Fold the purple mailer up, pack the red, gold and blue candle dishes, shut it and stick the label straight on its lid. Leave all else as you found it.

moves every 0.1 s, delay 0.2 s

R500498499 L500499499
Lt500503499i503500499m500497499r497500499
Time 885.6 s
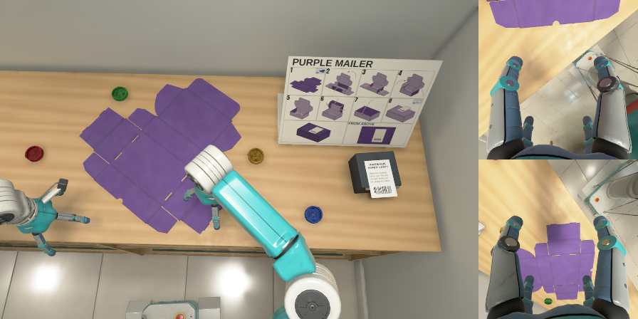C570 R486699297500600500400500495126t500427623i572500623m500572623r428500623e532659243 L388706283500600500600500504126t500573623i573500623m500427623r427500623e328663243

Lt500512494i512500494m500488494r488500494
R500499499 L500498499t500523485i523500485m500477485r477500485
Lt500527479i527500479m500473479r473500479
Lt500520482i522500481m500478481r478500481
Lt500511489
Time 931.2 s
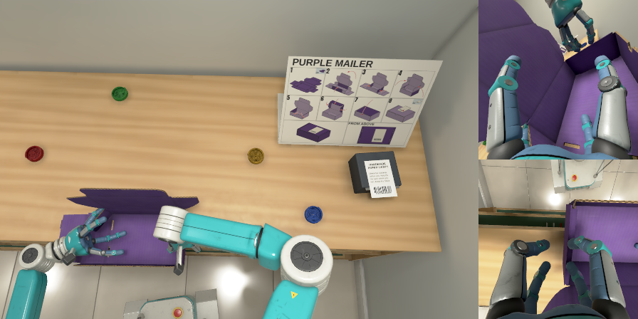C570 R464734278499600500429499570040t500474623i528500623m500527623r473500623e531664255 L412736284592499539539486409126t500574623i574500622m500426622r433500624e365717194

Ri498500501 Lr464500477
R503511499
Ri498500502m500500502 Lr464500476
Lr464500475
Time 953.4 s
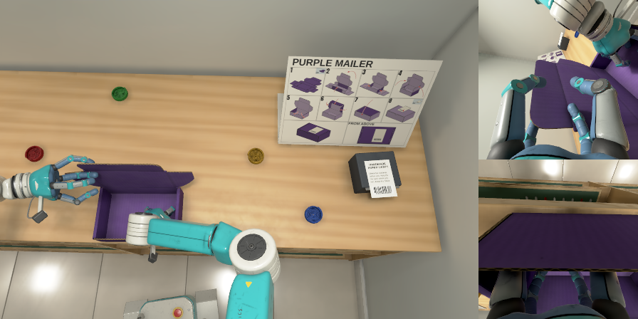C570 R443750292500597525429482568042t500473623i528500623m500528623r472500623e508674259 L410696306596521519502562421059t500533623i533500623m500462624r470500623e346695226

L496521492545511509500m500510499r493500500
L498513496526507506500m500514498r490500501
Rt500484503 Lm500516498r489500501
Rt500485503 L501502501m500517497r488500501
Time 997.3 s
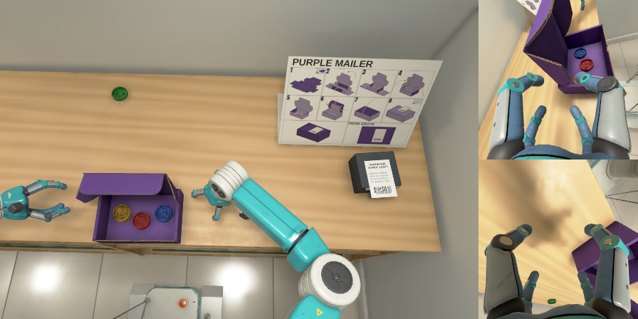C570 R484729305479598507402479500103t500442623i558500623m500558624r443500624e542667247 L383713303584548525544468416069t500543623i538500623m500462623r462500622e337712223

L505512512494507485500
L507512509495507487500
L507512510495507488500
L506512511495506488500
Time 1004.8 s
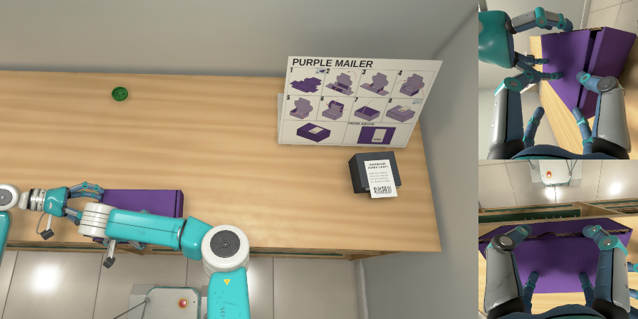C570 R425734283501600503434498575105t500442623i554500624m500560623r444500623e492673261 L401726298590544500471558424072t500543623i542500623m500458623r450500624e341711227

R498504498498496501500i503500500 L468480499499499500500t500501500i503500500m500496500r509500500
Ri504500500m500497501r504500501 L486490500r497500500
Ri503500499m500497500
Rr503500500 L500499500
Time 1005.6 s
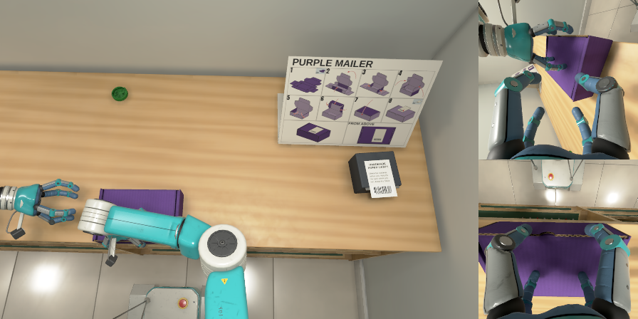C570 R423733283501600501430499571102t500442623i558500623m500557623r446500624e492672261 L388719298590544500472556422071t500542623i542500623m500458623r458500623e334709227

R523463501498489490500m500498500r501500500 L496483499
R543473502497481484500t500502500i496500501m500496501r503500500 L496483499
R559481503497475478500t500511500i483500500m500482500r516500499e520472507 L496483499
R567486504497473476500t500504500i495500500m500495500r503500500e522464507 L496483499
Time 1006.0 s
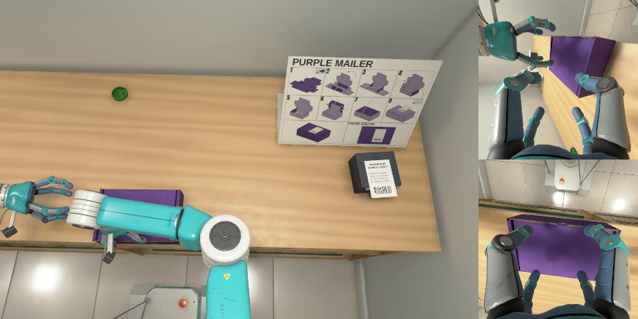C570 R437717284518598500418515554095t500445623i555500623m500553623r448500624e495661265 L386711298590544500472556422071t500542623i542500623m500458623r458500623e332708228

R568488504497474477500t500503500i496500500m500498500r502500500e524460505 L496483499
R568491504497476478500i500500499m500502500r499500500e524463502 L497488499
R568494504497476478500t500503500i497500500m500498500r502500500e523465499
R568495504497477479500i496500500m500496500r504500500e526472496
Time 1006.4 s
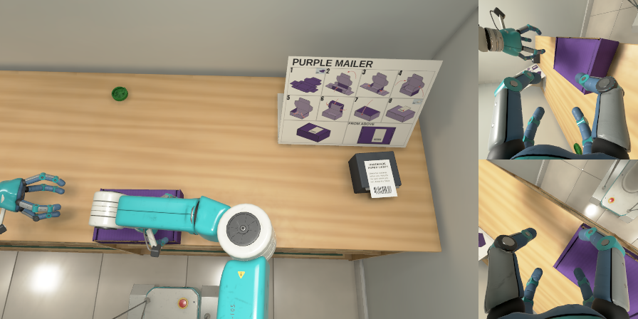C570 R467713286549587510414547519085t500449623i548500623m500548624r453500623e506645267 L385706298590544500472556422071t500542623i542500623m500458623r458500623e331707230

R567496503497478480500t500505500i495500500m500495500r505500500e530481493
R568498503497478480500t500504500i495500500m500495500r505500500e531486491 L500499499
R568499503498477480500t500505500i495500500m500495500r505500500e532486489
R567500503498477481500t500505500i495500500m500495500r505500500
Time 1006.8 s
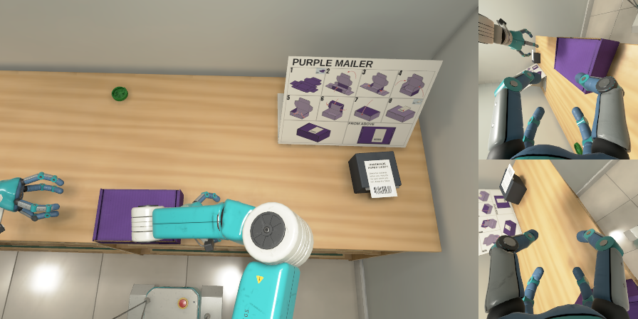C570 R494712288566572524428569493076t500454623i543500623m500543624r457500623e519635264 L385706298590544500472556422071t500542623i542500623m500458623r458500623e331706230

R567501503498478481500t500505500i495500500m500495500r505500500
R568501503497478481500t500505500i495500500m500495500r505500500
R568502503497478481500t500505500i495500500m500495500r505500500e537496478
R567503504498477481500t500505500i495500500m500495500r505500500e546506469
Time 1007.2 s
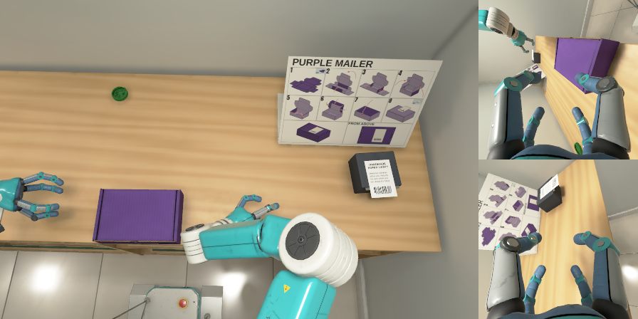C570 R524712290572552546457585470064t500460623i538500623m500538624r462500624e533630257 L385706298590544500472556422071t500542623i542500623m500458623r458500623e331706230

R567504504498477481500t500505500i495500500m500494500r506500500e552513459
R568504504498476480500t500505500i495500500m500494500r506500500e550514452
R568504504498475480500t500505500i495500500m500494500r506500500e545513447 L500499499
R567504504498475480500t500506500i495500500m500495500r505500500e538510447
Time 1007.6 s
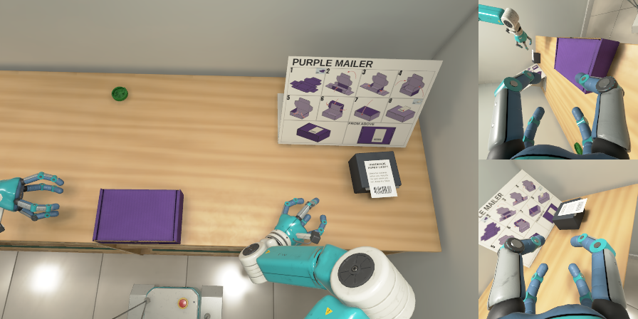C570 R554714293565534568497591458052t500466623i532500623m500531624r469500624e554634240 L385706298590544500472556422071t500542623i542500623m500458623r458500623e331707230

R566503505498475480500t500506500i495500500m500495500r505500500e529511452
R561503505498476480500t500506500i495500500m500495500r505500500e521513460
R555503505498477481500t500503499i496500499m500495498r505500498e514515471
R551501505499478482500t500512495i482500493m500481492r519500492e506516484 Le500502501
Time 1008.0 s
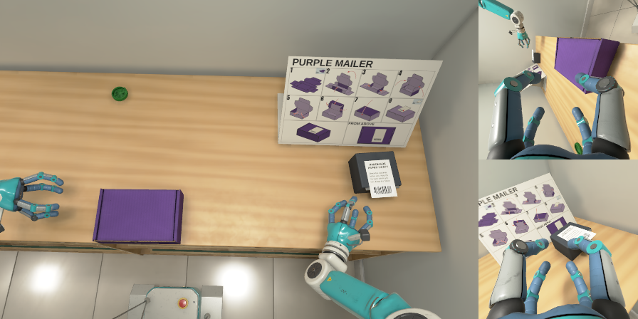C570 R582715295545519587540583461039t500473623i527500623m500526624r474500624e567639220 L385706298590544500472556422071t500542623i542500623m500458623r458500623e331706230

R550501506498478482500t500505500i495500500m500496500r504500500e501519495
R535501504498483487500t500508497i489500496m500490496r510500496
R514500501499492494500t500516492i478500487m500478487r521500487
Rt500502499i497500499m500497499r503500499
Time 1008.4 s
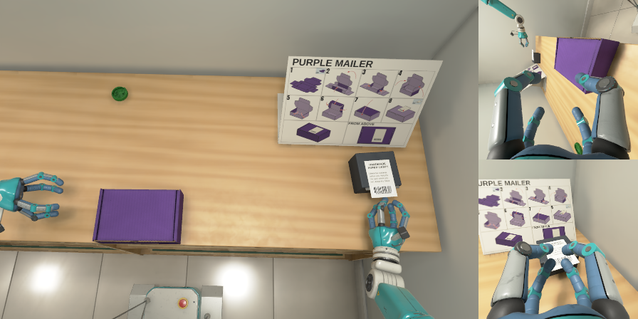C570 R602716297521514597569568475021t500481621i517500621m500516621r484500621e569646216 L385706298590544500472556422071t500542623i542500623m500458623r458500623e331706230

R500497500t500506498i491500496m500492496r508500496
Rt500489506i514500507m500514507r487500507
Ri512500506
hold
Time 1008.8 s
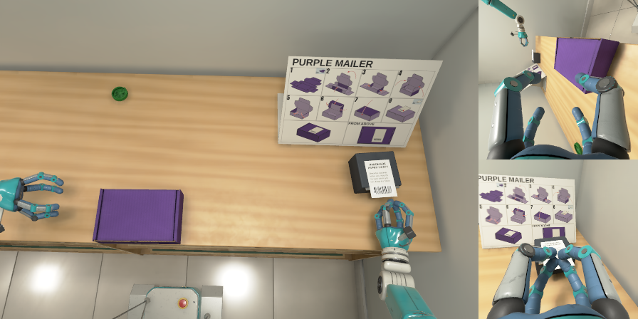C570 R602716297519514597570567477008t500488619i509500618m500509618r492500618e569647216 L385706298590544500472556422071t500542623i542500623m500458623r458500623e331706230

R499498499r494500502
R499498498
hold
hold
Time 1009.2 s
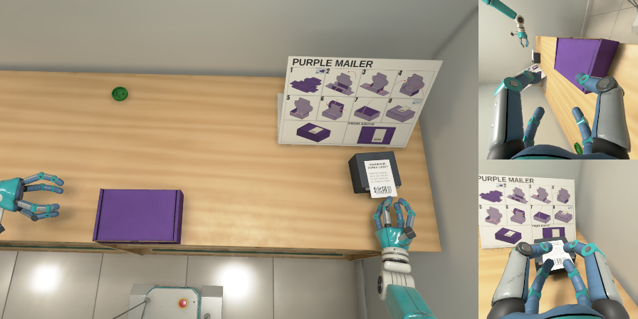C570 R602716297519514597570568477028t500479623i520500623m500520623r480500623e569647216 L385706298590544500472556422071t500542623i542500623m500458623r458500623e331706230

hold
R499501499e502504494 L500501500
R499509499e505515486 L500508499e494507500
R500518498e505526483 L500516499e489513499
R500523499e504532484 L500523499e489517499
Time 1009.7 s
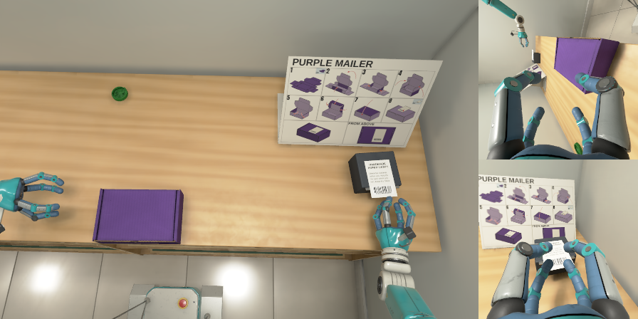C570 R602718297520513597570567477028t500479623i520500623m500521623r480500623e570650213 L385708298590544500472556422071t500542623i542500623m500458623r458500623e330708230

R500524500e503532487 L500525500e491518499
R500522499e502530489 L500522500e492518499
R500520499e502527489 L500519499e493518500
R500517499e502525488 L499516499e493517501
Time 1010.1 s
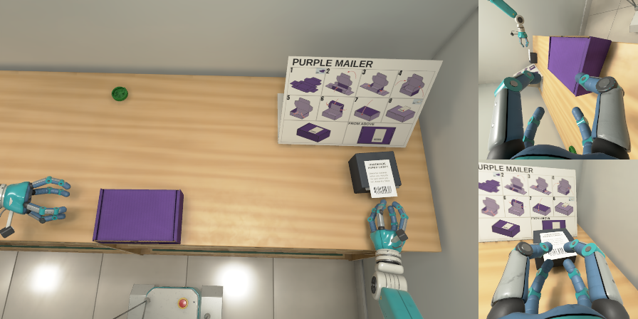C570 R602727297520513597570567477028t500479623i520500623m500521623r480500623e571663207 L385718298590544500472556422071t500542623i542500623m500458623r458500623e326715229

R499510500e503519487 L500509500e492513502
Re502510490 Le494505502
R500498499 L500499499
hold
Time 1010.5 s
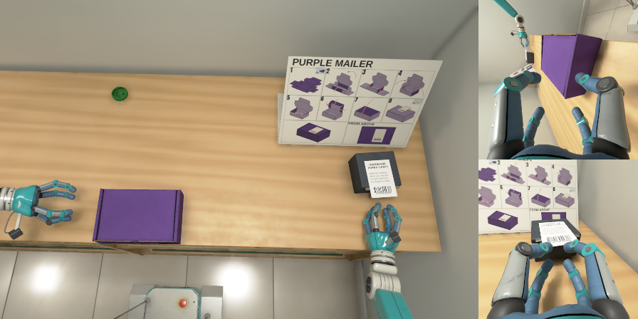C570 R602734297520513597570567477028t500479623i520500623m500521623r480500623e572671202 L385724298590544500472556422071t500542623i542500623m500458623r458500623e323721230

R500500499
hold
R502500505
R506502516500500501500
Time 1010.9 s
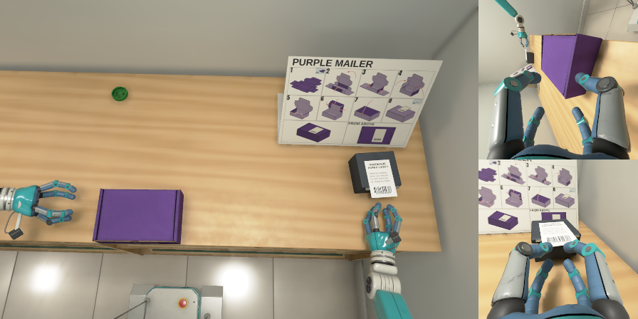C570 R602733297520513597570567477028t500479623i520500623m500521623r480500623e572671202 L385724298590544500472556422071t500542623i542500623m500458623r458500623e322721230

R508503523t500502499i497500499m500497499r502500499
R507501523t500509496i487500494m500486494r513500494
R504498518t500504500i495500500m500495500r505500500
R501497510t500502501m500497501
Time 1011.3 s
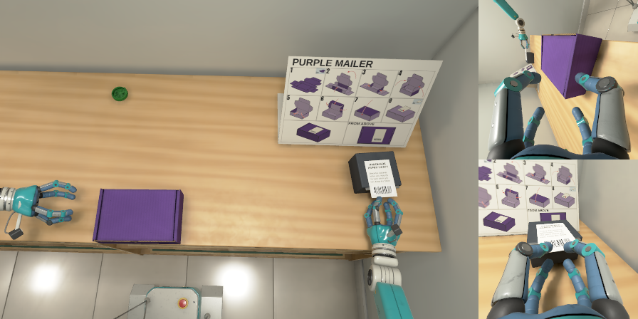C570 R605735304519513597570568477026t500480623i519500623m500519623r481500623e570677208 L385724298590544500472556422071t500542623i542500623m500458623r458500623e322721230

R500498504t500500503i501500503m500500503r499500503
Rt500503501i499500501m500499501r501500501
Rt500506497i491500496m500491496r509500496
R500499499t500503500i498500500m500498500r502500500
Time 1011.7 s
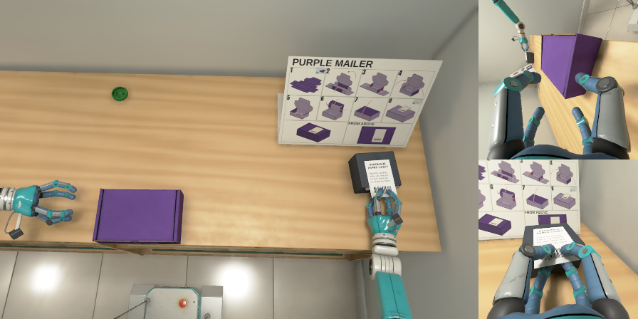C570 R606734308519514597570568477016t500485623i514500623m500514623r485500623e569678210 L385724298590544500472556422071t500542623i542500623m500458623r458500623e322721230

Rt500504498i494500497m500493497r506500497
Rt500509495i487500493m500487492r512500493
Rt500501500i499500500m500498500r501500500
Rt500505498i491500495m500490495r509500496
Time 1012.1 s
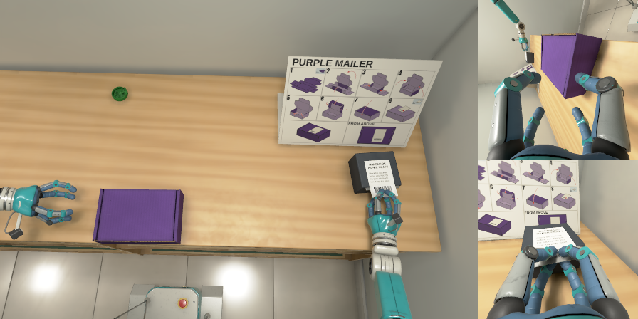C570 R606734308519514597570568477004t500491621i508500621m500508621r492500620e569678210 L385724298590544500472556422071t500542623i542500623m500458623r458500623e322721230

Rt500513492i480500486m500480486r519500487
Rt500513492i480500486r519500487
Rt500511493r517500488
R500498498500499500500m500482487
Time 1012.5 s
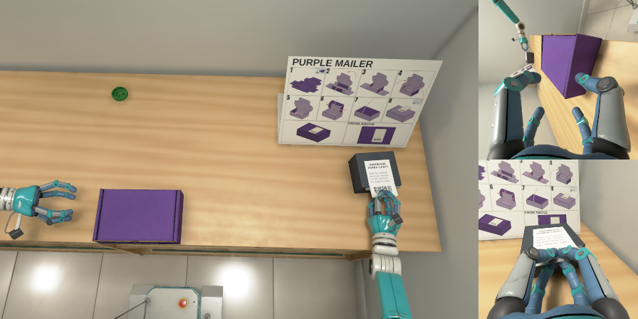C570 R606734308519514597570568477000t500493620i507500620m500506621r494500620e569678210 L385724298590544500472556422071t500542623i542500623m500458623r458500623e322721230

R500494495t500511493i480500486m500480486r518500487
R500489490t500513491i478500483m500478483r521500484
R501480485t500515489i475500480m500475479r523500481
R501472486t500510493i481500487m500481486r518500488
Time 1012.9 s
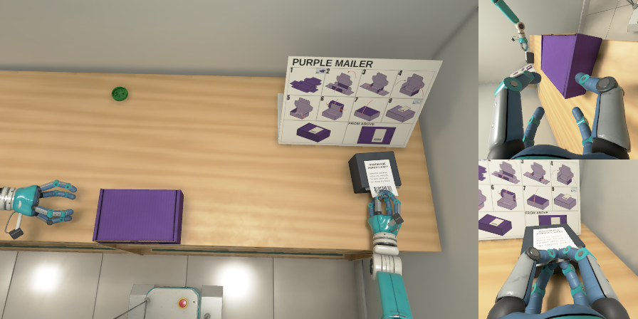C570 R606732307519514597570568477000t500493620i507500620m500506621r494500620e570676208 L385724298590544500472556422071t500542623i542500623m500458623r458500623e322721230

R499470488t500509494i482500488m500482487r517500489
R495471490r517500488
R495480494
R498492497
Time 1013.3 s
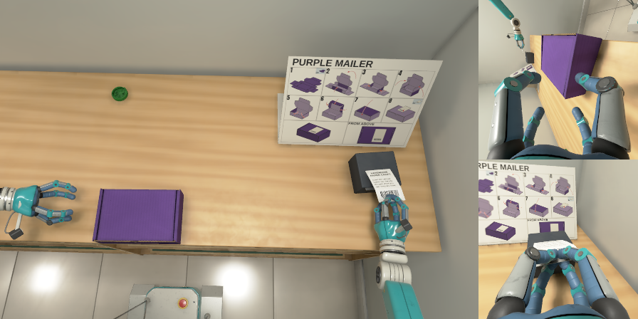C570 R605720302519514597570568477000t500493620i507500620m500506621r494500620e573664201 L385724298590544500472556422071t500542623i542500623m500458623r458500623e322721230

hold
hold
hold
hold
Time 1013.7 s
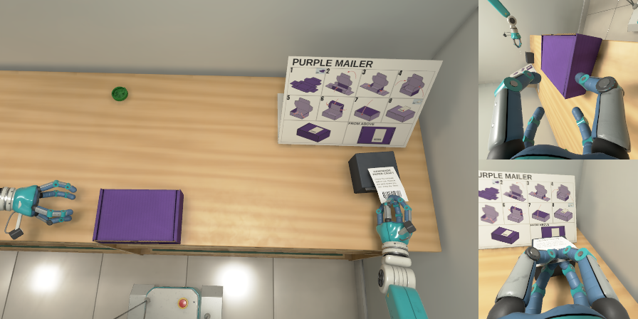C570 R604719301518514597570568477000t500493620i507500620m500506621r494500620e573662201 L385724298590544500472556422071t500542623i542500623m500458623r458500623e322721230

hold
hold
R501499499
hold
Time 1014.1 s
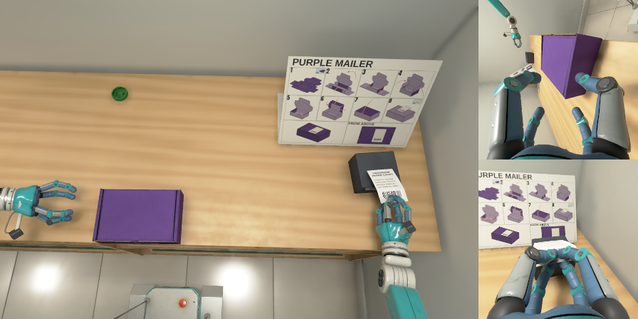C570 R604719301518514597570568477000t500493620i507500620m500506621r494500620e573662201 L385724298590544500472556422071t500542623i542500623m500458623r458500623e322721230

hold
R500499500500501500500
R489497507 L503495505501499504500t500495500i495500500m500505500r505500500
R467494521499499500500 L510489517502497512500
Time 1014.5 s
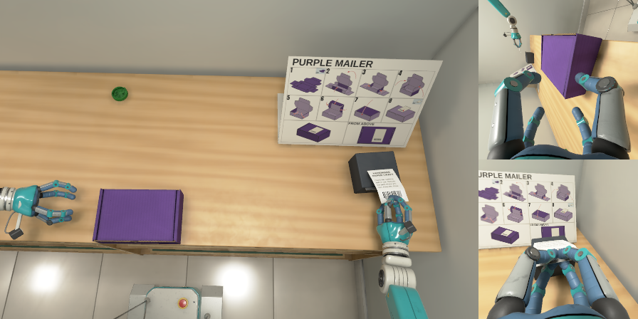C570 R604719301519513597570568477000t500493620i507500620m500506621r494500620e573662201 L385724298590544500472556422071t500542623i542500623m500458623r458500623e322721230

R450492531499498500500 L516484527502496518500t500493500i493500500m500507500r507500500
R442491531500498500500 L517482530502496518500t500492498i488500498m500512498r512500498
R440491525500498500500 L516482530502497516500t500498500i498500500m500502500r502500500
R438490520499498499500e496499517 L515483530502497515500t500496500i496500500m500504500r504500500
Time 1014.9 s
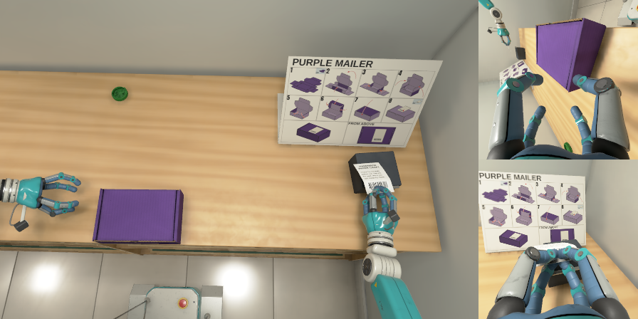C570 R589717311518514597570568477000t500493620i507500620m500506621r494500620e572663204 L390719306580560505465552422060t500536623i537500623m500463623r463500623e325712242

R437490517499498499500e495501519 L516485531502497516500t500490501i491500501m500509501r509500501
R437491514e494504520 L516488532502496516500t500493499i489500498m500511498r511500498
R436492511500499499500e493506521 L516491532502496516500t500499500i499500500m500501500r501500500
R435492508500498499500 L515496531503497516500t500495500i496500500m500504500r504500500
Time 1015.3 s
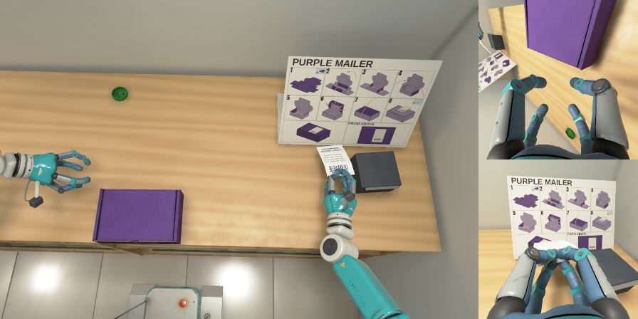C570 R558713320516515598571567478000t500493620i507500620m500506621r494500620e570663212 L397713322561579511456544422040t500526623i526500623m500473623r473500623e333698257

R435492506 L514502528503497516500t500490501i491500501m500509501r509500501
R436493504499499500500i482501487m501481486r518501487 L513507524502497515500t500489501
R435493503499499499500 L509507518502497512500t500493497i488500496m500512496r511500496
R435494501 L504503508t500497500i498500500m500502500r502500500
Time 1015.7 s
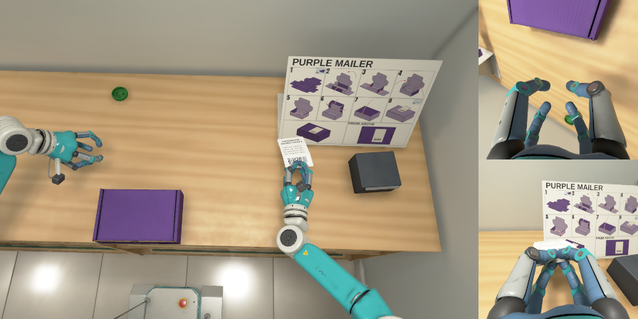C570 R534710323515516598571567479000t500493620i507500620m500506621r494500620e565668224 L403714334542589515451537421029t500521623i522500623m500478623r478500623e347685266

R434495499500498500500e474516535 Lt500493497i491500496m500508496r508500496
R434495498500498500500e470517535 Lt500484492i480500489m500520489r520500489
R435496497500499499500 L500498499t500499500i499500500m500501500r501500500
R435498496500499499500t500508495i482501487m501481486r518501487 Lt500506503i507500504m500493504r493500504
